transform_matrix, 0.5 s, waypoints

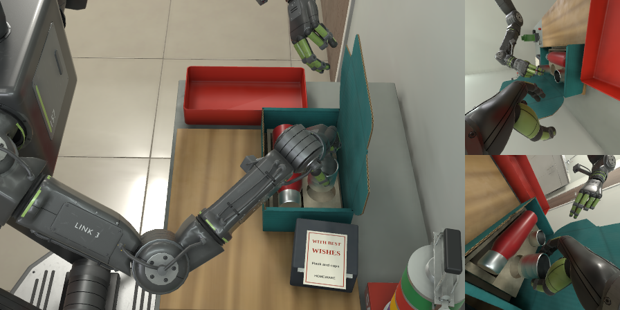R 608 -26 121, 43 0 -90, -1 100 0, 50, tips 15 14 124, 24 80 125, 7 79 125, -10 43 56, -22 42 51. L 628 234 191, 73 -26 -63, 35 94 2, 66, tips 15 -7 125, 24 -87 125, 6 -87 126, -10 -40 66, -21 -39 59. Camera 441 -790 1086, -1 63 -77, 100 2 0
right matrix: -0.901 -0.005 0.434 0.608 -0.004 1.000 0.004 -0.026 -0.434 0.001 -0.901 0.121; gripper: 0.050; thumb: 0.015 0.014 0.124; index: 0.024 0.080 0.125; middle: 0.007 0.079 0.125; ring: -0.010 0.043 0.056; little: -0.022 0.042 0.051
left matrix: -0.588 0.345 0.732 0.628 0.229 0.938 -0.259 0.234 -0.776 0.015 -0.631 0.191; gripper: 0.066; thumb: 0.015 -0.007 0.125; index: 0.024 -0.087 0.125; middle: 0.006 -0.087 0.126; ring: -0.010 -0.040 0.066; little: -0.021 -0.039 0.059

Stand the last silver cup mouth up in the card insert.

right matrix: -0.902 -0.006 0.433 0.609 -0.005 1.000 0.002 -0.026 -0.433 0.000 -0.902 0.116; gripper: 0.035; thumb: 0.017 0.043 0.118; index: 0.022 0.065 0.123; middle: 0.006 0.065 0.122; little: -0.021 0.041 0.052
left matrix: -0.588 0.345 0.731 0.628 0.229 0.938 -0.259 0.235 -0.776 0.015 -0.631 0.191; thumb: 0.015 -0.006 0.125; index: 0.024 -0.088 0.125; little: -0.022 -0.039 0.059
